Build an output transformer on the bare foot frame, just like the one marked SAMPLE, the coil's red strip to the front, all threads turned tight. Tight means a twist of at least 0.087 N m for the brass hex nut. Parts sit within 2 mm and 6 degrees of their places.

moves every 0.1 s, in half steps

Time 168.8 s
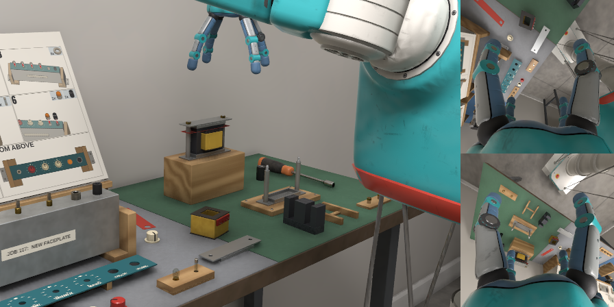C515 R575531566500600500417499444126t500427623i572500623m500572623r428500623e641447564 L500532530500600501582500557127t500573623i573500623m500427623r427500623e466489467

R501498499 L501498499
Ri502500499r498500499
Ri509500496r491500496
Ri512500494r488500494
Ri519500488r481500488
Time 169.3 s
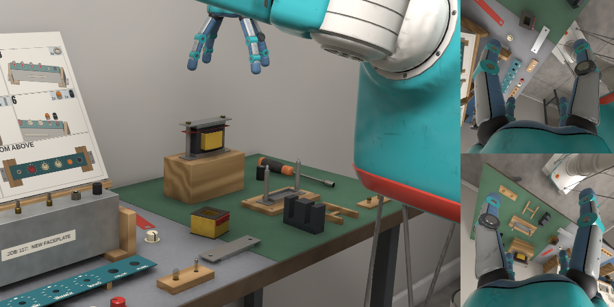C515 R576531566500600499417499444126t500427623i579500620m500572623r421500620e641447564 L500532530500600501582500557127t500573623i573500623m500427623r427500623e466489467

Ri515500490r485500490
Ri511500492r489500492
Ri506500495r494500495
hold
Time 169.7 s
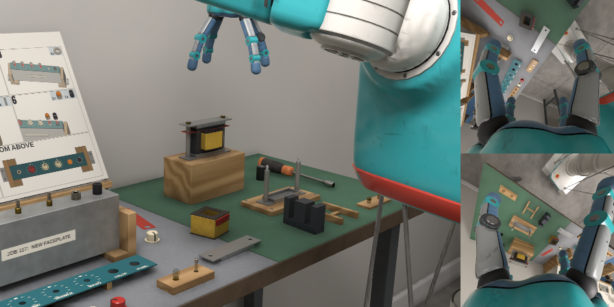C515 R576531566500600499417499444126t500427623i595500610m500572623r405500610e641447564 L500532530500600501583500556127t500573623i573500623m500427623r427500623e466489467

hold
B501500504
B503500516
B505500533
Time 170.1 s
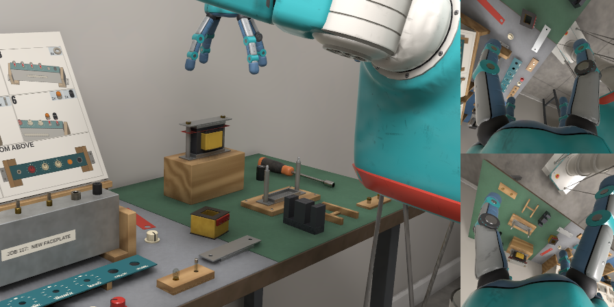C515 R573531567500600499419499441126t500427623i596500609m500572623r404500609e639447566 L499532528500600501581500559127t500573623i573500623m500427623r427500623e466489465

R497496497 L499496496 B507501548
B509503558
B510505564
L499500499 B511506564
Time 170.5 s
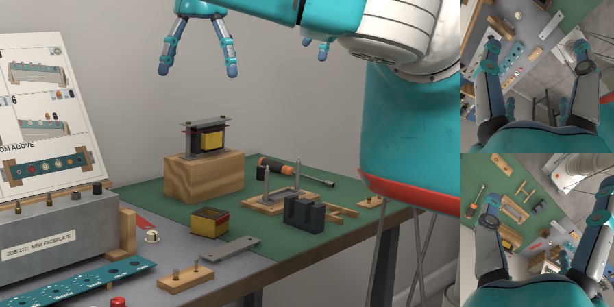C515 R555531564500600499430500429126t500427623i596500609m500572623r404500609e619447576 L488532514500600501570500572127t500573623i573500623m500427623r427500623e467489445

B512509559
B511512548
L499498501 B509514538
B506515527
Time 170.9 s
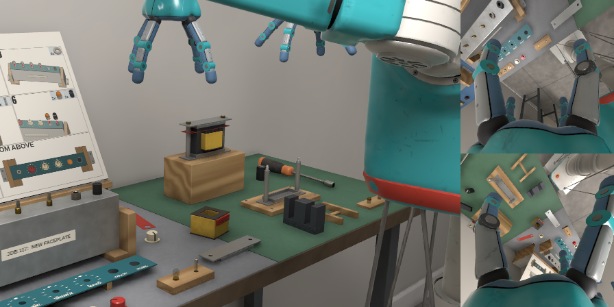C515 R533531560500600499446500416126t500427623i596500609m500572623r404500609e596447583 L478533497500600501554500584127t500573623i573500623m500427623r427500623e471489426

B504517516
R508496500 L507494501
R506496497 L504496499
R503498497
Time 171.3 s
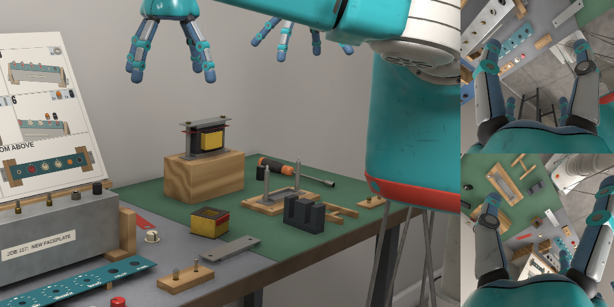C515 R533531559500600499446499416126t500427623i596500609m500572623r404500609e594446584 L478532496499600500553500585127t500573623i573500623m500427623r427500623e471489424

hold
hold
hold
hold
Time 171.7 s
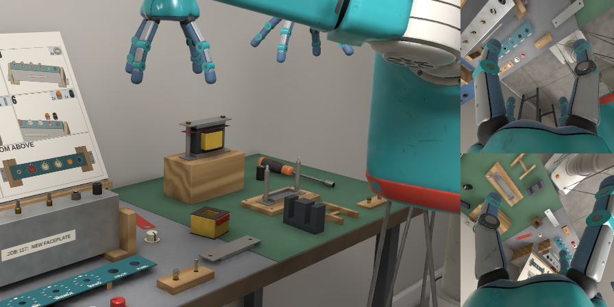C515 R532531559500600499447499415126t500427623i596500609m500572623r404500609e593447584 L478533496500600500553500585127t500573623i573500623m500427623r427500623e472489424

hold
hold
hold
R503510500500482500500t500503500m500497500 B500500500
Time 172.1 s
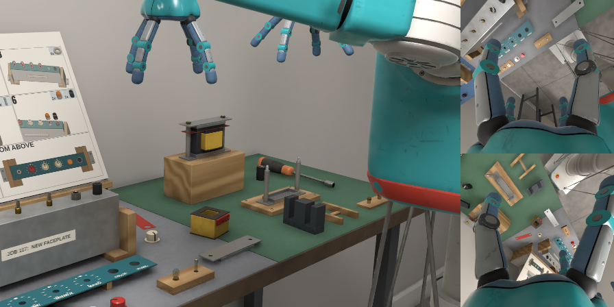C515 R532531559500600499448499414126t500427623i596500609m500572623r404500609e593447584 L478532495499600500553500585127t500573623i573500623m500427623r427500623e472489423

R504524501500464500500t500506502i499500501m500492503r501500501
R507528499500456500500t500503500i501500500m500497500r499500500
R506532503500452500500t500504501i500500501m500494502r500500501 L501498501
R506536503500450500500t500513502i497500503m500480503r503500503 L499500504
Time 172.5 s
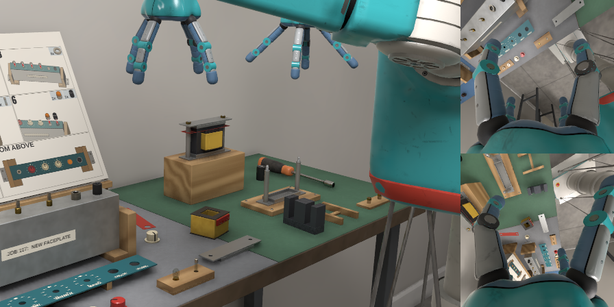C515 R533538559500600500481500402119t500433624i596500609m500565625r404500609e591451587 L478533495499600500552500585127t500573623i573500623m500427623r427500623e473489423

R507534501500450500500t500503499i499500500m500499498r501500500
R508532500499450501500t500500498i501500499m500503497r499500499 L504496499
R508532500499450501500t500498498m500506497
R506534500500450500500t500502499m500500498
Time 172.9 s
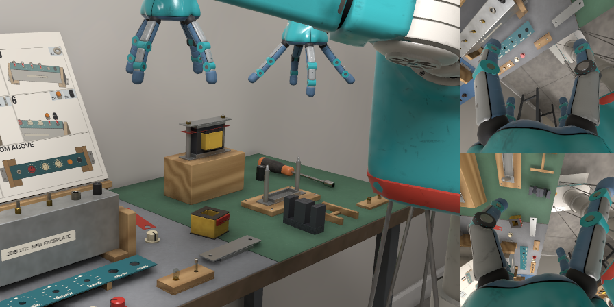C515 R534546560500600499519499402112t500437623i594500610m500563624r406500610e589456591 L478532496499600500553500585127t500573623i573500623m500427623r427500623e472489424

R503534500500450500500t500505500m500497500
R504534499501448501500t500506500m500496500 L500498497
R506534500501448501500m500495500
R506532500500450500500t500502500 L504496496
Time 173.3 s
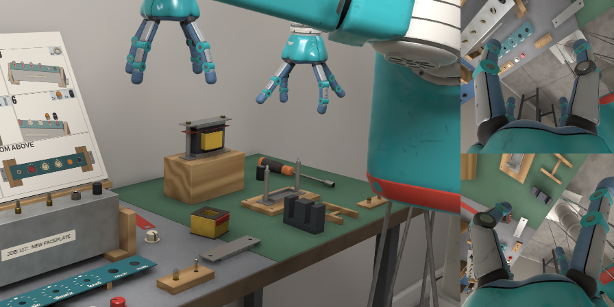C515 R535555560500600500556500417101t500443623i594500610m500558623r406500610e586462594 L478533496499600500553500585127t500573623i573500623m500427623r427500623e472489424

R506532500500450500500t500505500m500496500
R506534500500450500500t500507500m500495500e490520507
R507534501500450500500t500509500m500495500e489520506
R507534501500450500500m500495500
